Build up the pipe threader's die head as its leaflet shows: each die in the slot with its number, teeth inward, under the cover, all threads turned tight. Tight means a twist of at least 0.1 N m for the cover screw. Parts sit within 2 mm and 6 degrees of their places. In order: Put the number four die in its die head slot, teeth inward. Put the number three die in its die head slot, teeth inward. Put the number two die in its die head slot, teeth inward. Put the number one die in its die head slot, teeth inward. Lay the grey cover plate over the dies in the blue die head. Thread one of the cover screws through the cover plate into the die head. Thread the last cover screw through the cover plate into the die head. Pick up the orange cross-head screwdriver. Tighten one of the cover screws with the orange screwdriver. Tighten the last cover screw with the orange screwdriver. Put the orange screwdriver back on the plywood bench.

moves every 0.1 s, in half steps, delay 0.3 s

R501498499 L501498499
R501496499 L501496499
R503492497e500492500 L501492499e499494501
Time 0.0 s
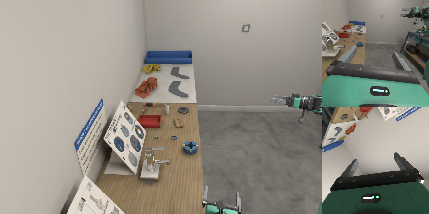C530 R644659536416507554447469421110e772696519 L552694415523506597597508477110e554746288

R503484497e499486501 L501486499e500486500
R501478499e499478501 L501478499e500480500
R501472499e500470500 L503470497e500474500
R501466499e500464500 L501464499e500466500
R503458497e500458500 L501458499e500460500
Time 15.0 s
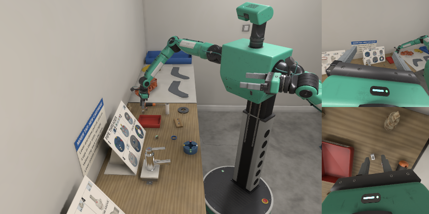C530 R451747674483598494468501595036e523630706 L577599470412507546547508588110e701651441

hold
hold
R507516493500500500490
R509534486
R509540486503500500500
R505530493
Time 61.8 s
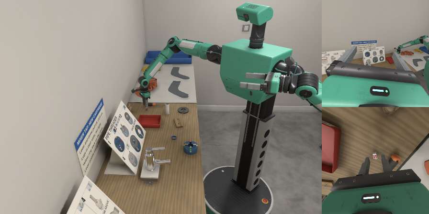C530 R458749683500600500451500587035e523631706 L577599470412507546547508588110e701651441

hold
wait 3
R504496499
hold
hold
R504512499500500500491
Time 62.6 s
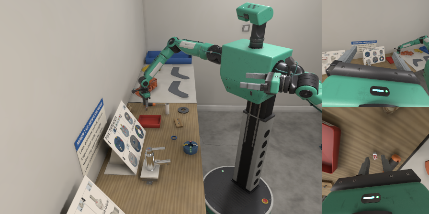C530 R459749683500600500451500587035e523631706 L577599470412507546547508588110e701651441

R504526499
R504528499
R503520500
R503512500
hold
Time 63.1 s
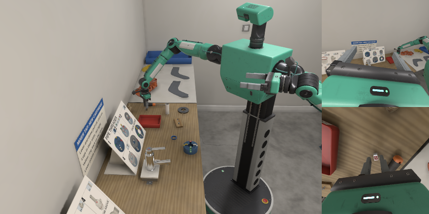C530 R459753682500600500451500587026e522633706 L577599470412507546547508588110e701651441

R501500501
hold
R503498500
hold
R503496500500500500474
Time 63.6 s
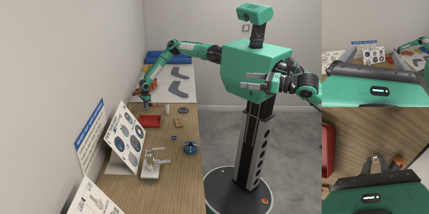C530 R459756683500600500451500587026e521635705 L577599470412507546547508588110e701651441

hold
hold
hold
R503492500
R501466501500498503500
R501432499502494509500
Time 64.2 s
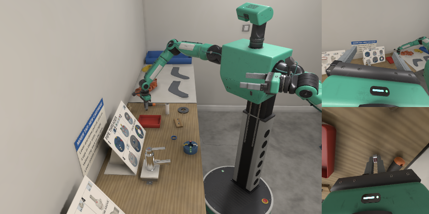C530 R459756683500600500451500587011e521635705 L577599470412507546547508588110e701651441

R510408481513490526500e535424530
R524400458519486542500e542420530
R543428425515482541500e535446522
R558462403508480527500e510480505
R565488392503478513500e495510497
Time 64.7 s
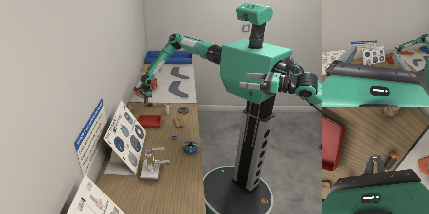C530 R460741680487599506447488584011e525625708 L577599471412507546547508588110e701651441

R566498391500478503500
R571502390499476499500
R572498391500476497500
R573498390500474497500
R572498391497474497500
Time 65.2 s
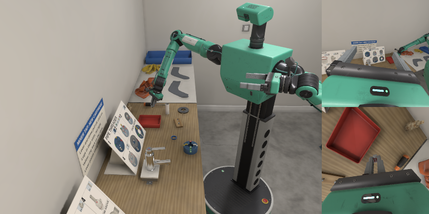C530 R475734653469595507436474572011e529620710 L577599470412507546547507588110e701651441

R572498391497474497500
R573500390497472497500
R573500390496472498500
R572498388496474498500
R570498392496474498500e463580440
